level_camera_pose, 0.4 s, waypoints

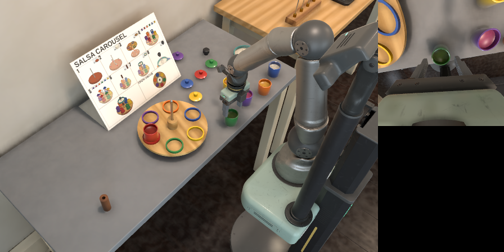R 173 1120 991, 0 100 0, 75 0 67, 68. Base. Camera 1203, 0 78 63, 100 0 0
R543780498500600500575500567068 B500500500

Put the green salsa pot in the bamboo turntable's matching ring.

R543789498500600500575500567068
